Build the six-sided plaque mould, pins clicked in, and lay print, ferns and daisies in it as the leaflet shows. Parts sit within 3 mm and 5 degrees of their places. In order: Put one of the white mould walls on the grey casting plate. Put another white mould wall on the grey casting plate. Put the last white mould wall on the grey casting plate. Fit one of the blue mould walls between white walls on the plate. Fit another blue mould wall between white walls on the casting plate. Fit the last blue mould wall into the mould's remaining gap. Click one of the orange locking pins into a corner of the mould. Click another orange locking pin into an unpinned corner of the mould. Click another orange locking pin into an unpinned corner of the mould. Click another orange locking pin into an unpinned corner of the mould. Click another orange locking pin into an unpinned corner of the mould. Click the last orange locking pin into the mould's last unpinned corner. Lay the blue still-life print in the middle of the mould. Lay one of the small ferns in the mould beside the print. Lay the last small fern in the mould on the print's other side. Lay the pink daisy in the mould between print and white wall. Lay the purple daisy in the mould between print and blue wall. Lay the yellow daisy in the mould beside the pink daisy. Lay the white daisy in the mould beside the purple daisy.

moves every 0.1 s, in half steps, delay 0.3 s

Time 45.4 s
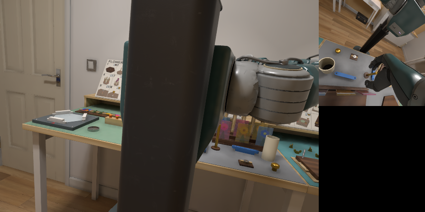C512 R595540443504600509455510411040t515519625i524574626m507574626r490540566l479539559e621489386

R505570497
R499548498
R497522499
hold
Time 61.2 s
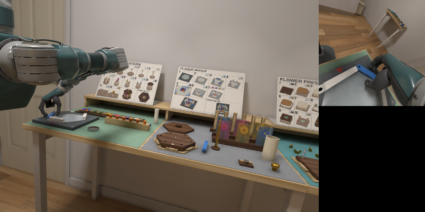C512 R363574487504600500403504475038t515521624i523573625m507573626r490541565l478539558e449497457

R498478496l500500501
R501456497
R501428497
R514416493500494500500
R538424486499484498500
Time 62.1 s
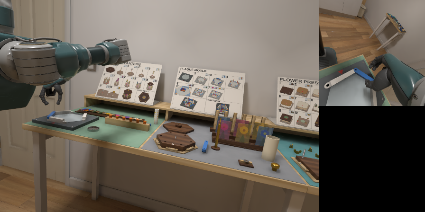C512 R371554485505600501407505465038t515521624i523573625m507573626r490541566l479539560e456488452

R624502463501452497500
R624502463501452497500
R626502462498450496500
R626500462498450496500
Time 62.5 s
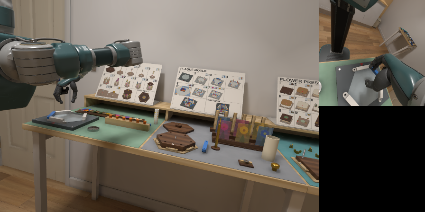C512 R393553479504600503420505440038t515521624i523573625m507573626r490541566l479539560e470490442

R624502463501452497500
R624502463501452497500
R624502463498452496500
R624500463498452496500e535492439
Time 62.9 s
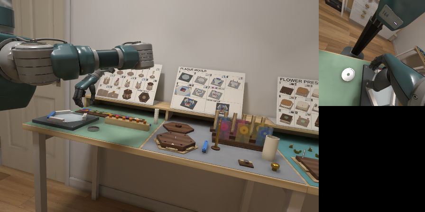C512 R420553471503600505446506416038t515521624i523573625m507573626r490541566l479539560e482492430

R624500463501450497500e529470435
R626500462501450497500e522454434
R626500462501452497500e516456437
R626500462501452497500e517472434
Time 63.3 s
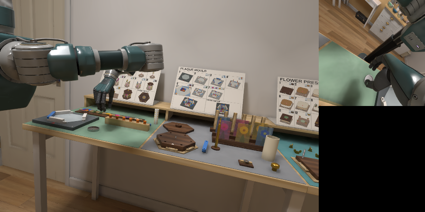C512 R449553463501600507482507402038t515521624i523573625m507573626r490541566l479539560e489490417

R627498464501452497500
R627498464501452497500
R626500462501452497500
R626500462501450497500
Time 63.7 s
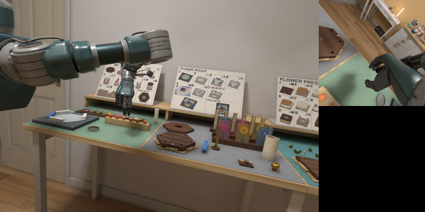C512 R476553455498600508517509402038t515521624i523573625m507573626r490541566l479539560e494484402

R626500462500450496500e511514430
R627500464500452496500
R627500464499452498500
R626500462499452498500
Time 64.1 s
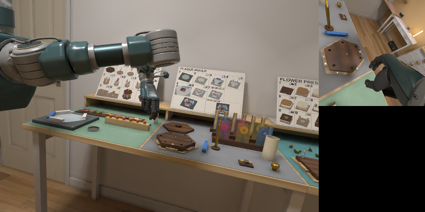C512 R503553448495600508550510414038t515521624i523573625m507573626r490541566l479539560e497487386

R626498462501452497500
R627498464501450497500
R620506464501454497500
R607518469501458497500
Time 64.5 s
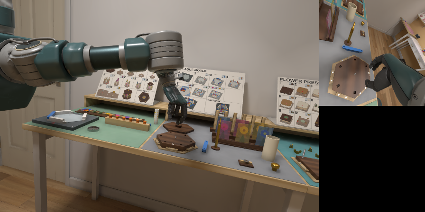C512 R529553440492599506576510435038t515521624i523573625m507573626r490541566l479539560e498492372

R582542476501468497500
R550568485501480497500
R525574492501490497500
R507560497
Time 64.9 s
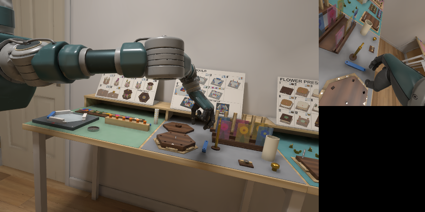C512 R549556435490599504590511458038t515521624i523573625m507573626r490541566l479539560e498496366

R499536498
R497514499
hold
hold
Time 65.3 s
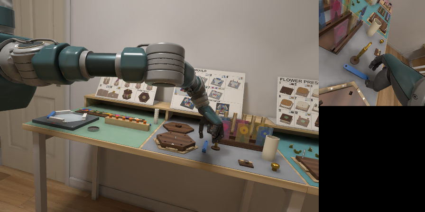C512 R554569433490599504593511464038t515521624i523573625m507573626r490541566l479539560e498499367

hold
hold
R496498500
hold
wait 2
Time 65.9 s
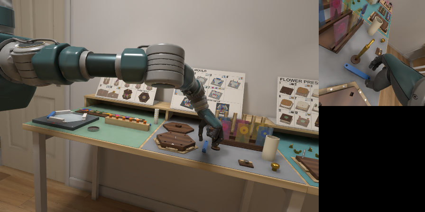C512 R555570433490599504593511464038t515521624i523573625m507573626r490541566l479539560e498499367

R495506504t500505500i500495500m500494500
R494516510
R493528512m500494500
R494536512t499504500i500495500m500494500
R497530504t499504500m500494500e503520512
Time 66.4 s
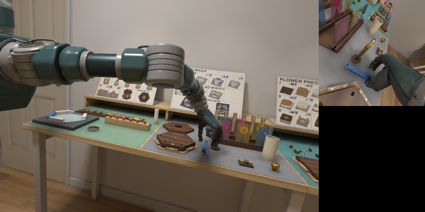C512 R554573435490599504593511464029t516525624i523569625m507568626r490541566l479539560e498499368

R498518501500498500500t500504500i500495500m500494500
R496508497t500504500i500495500m500494500
Rt500504500i500495500m500494500
Rt500504500i500495500m500494499
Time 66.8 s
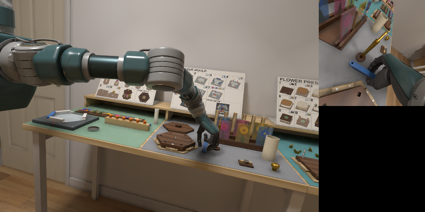C512 R554578436490599504593511464020t515529624i523565625m507562626r490541566l479539560e499502371

Rt500499500i500495500m500499499
Ri500495500
Rt500505499i500499500m499497499
Rt501511498i500499499m499494499r500500498l500500498
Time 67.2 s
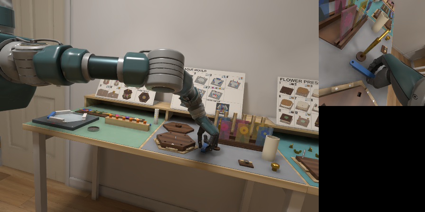C512 R554579436490599504593511465014t515529625i524559626m507558626r490541566l479539560e499502371

Rt501513497i499499499m499494499r500500497l501500497
R497496499i499497499m500494498
R497482499i499495498r500500497l501501497
R497462499m500493497r500500497
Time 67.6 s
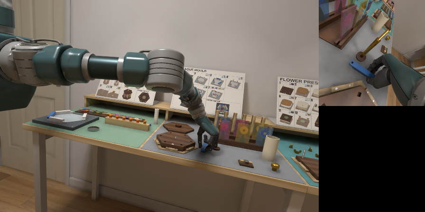C512 R554579436490599504593511465012t515531625i524559626m506558626r490541564l479539557e499502371

R493430499499498498500l500500498
R483408502500494500500r500500497l500500498
R459416511500480500500
R430440520500466500500r500501497l500501498
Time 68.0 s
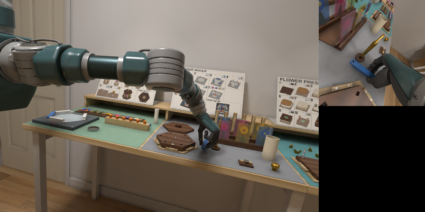C512 R553568436491600503593510466012t516531625i524559625m507557626r490541561l479540555e499501369

R403468529500450500500
R383488534500440500500
R373498536498434501500i499496499r500501498l500501498
R370500538498434501500
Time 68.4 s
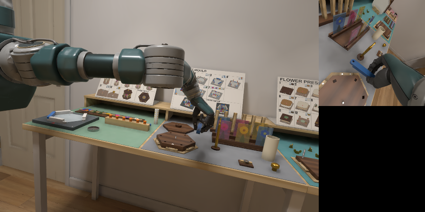C512 R541558440490599501599510488012t516531625i524559625m506557626r490541558l479540553e497500361

R370502538500434500500
R372502539501434502500t499510497m499493496r499501499e497496495
R372500539501432502500
R371498540501432502500
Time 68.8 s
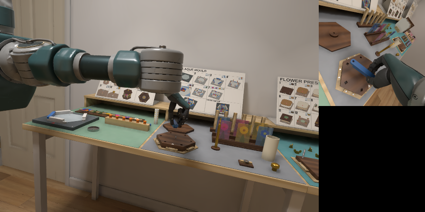C512 R514558447491600496593510534012t516531625i523559626m506557626r490542557l478541551e496502357

R370502538498434501500
R370500538498434501500
R370500538501434502500e506478546
R370500538501434502500
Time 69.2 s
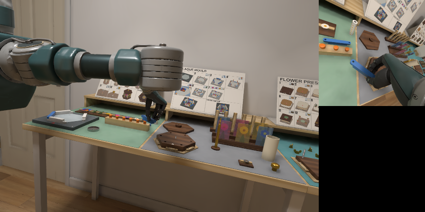C512 R488558455494599492567510574012t515531625i523559626m506557626r490543556l478542551e497500361

R370500538501434502500
R370500538499434503500
R370500538499434503500
R370500538501434502500e491474597
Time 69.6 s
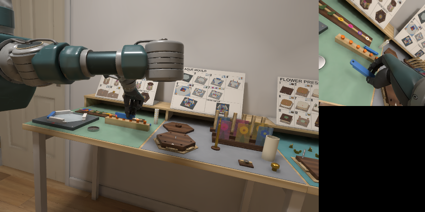C512 R458558464499599489519511598012t515531625i523559625m506557626r490543556l478542551e498495374

R370500538501434502500e482474606
R370500538501434502500e472478613
R370502538501434502500
R375506535501438502500
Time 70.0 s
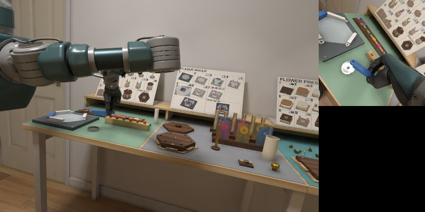C512 R435558470503599489478511597012t515531625i523559625m506557626r490543556l478542551e497489395

R398524527501448502500
R424540521501462502500
R457544512501480502500
R482538504500492500500
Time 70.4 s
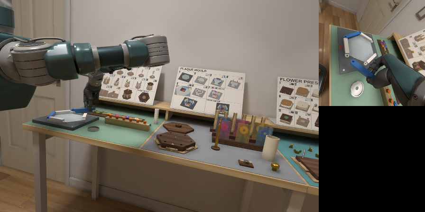C512 R409561478508599492436511576012t515531625i523559625m506557626r490543556l478542551e489488418

R496522500e495510509
Re497502504
R496500502
R496500500501500502500t498510498m500493497
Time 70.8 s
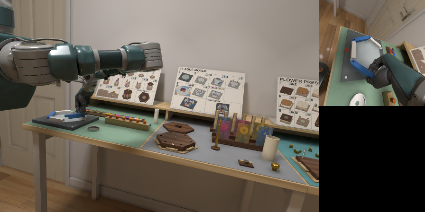C512 R406568479508599492431511571012t515531625i523559625m506557626r490543556l478542551e486492424

R497500499
hold
R497500499
R493508503500492504500
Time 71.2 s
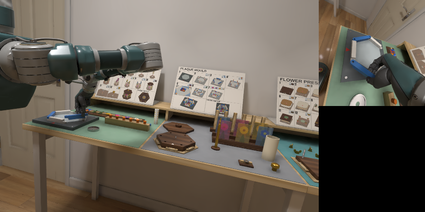C512 R405568479507599492431510572012t514531625i523558625m506557626r490543556l478542551e486492424

R489518505501484511500
R491522504500486509500
R495520503
R490516503
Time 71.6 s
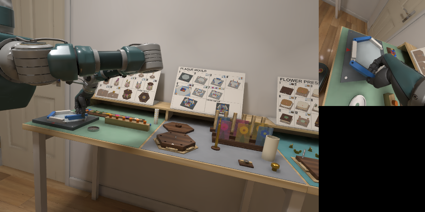C512 R404570480503600493426507567012t514531625i523558625m506557626r490543556l478542551e486495424

R489512505
R489508510
R489504510t500510497i500497499
R490502507
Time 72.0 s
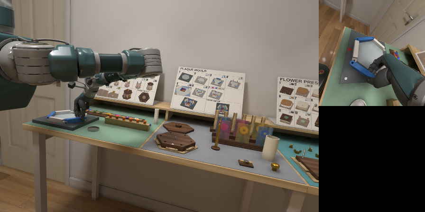C512 R403574481502600493425507566012t514531625i523558625m506557626r490543556l478542551e486498426

R491502504
R493502503
R493500503
hold
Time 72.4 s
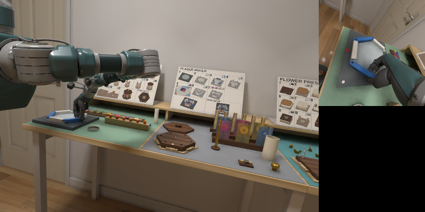C512 R401574482502600493425507566012t514531625i524558625m506557626r490543556l478542551e484498428

hold
hold
Rt500505499i500498500m500496499
Rt501500500i500500501m500499500
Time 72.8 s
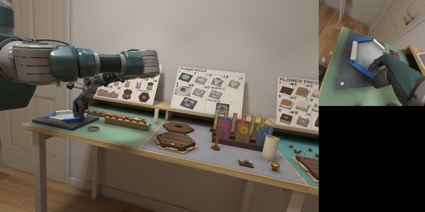C512 R401574483502600493425507566012t515531625i524558625m506557626r490543556l478542551e484498429

Rt500499500i500501500m500501500
Rt500498500i500502500m500502500
Ri500503499m500503499
Rt499498500i500503500m500503500
Rt500493500i500508500m500510500r500499502l500499503
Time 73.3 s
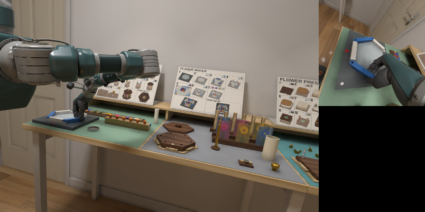C512 R401574483502600493425507566015t515529625i524559626m506558626r490543556l478542551e484498429

Rt500495499i500508500r500498506
Rt500498500r500499505l501498506
Rt500501500l500499504
Rt500501500r500500502l500500502
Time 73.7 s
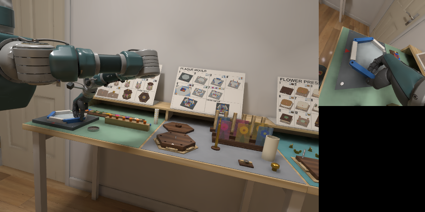C512 R401574483502600493425507566028t515523625i524567626m506567626r490541558l478541553e484498429

Rr500500502l500500502
hold
Rr500500502
Rr500500502l501500502
R497498499
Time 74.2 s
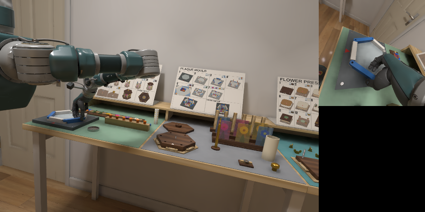C512 R401574483502600493425507566030t515524625i524569625m506569626r490541564l478539558e484498429

R497490499
R497480499r500499501
R497458499e501472493
R499432498e499458489
R510418502500506500500e507456477
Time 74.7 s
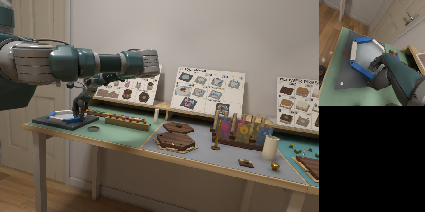C512 R401571483502600493425507566030t515524625i524569625m506569626r490541566l479539559e484497428

R531422505503514501500e515466462
R561442511503524501500e527478445
R591468519504534503500e534494433
R611488524506540504500e534506428
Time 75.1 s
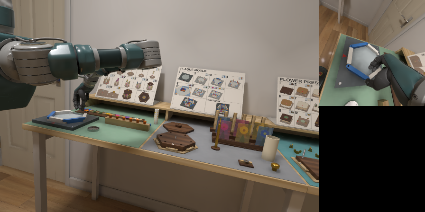C512 R404557484502600494428506569030t515524625i524569625m506569626r490540566l479539560e486489423

R619498527507544501500
R619498527507546501500
R619500527507546501500
R620498524506546499500
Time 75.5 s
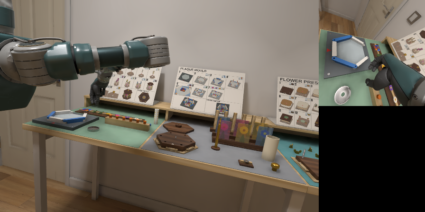C512 R429553489498600498453501588030t515524625i524569625m506569626r490540566l479539560e493489409

R620498524506546499500e512508456
R619498525508546498500e507502468
R619498525508544498500
R611506524507542497500
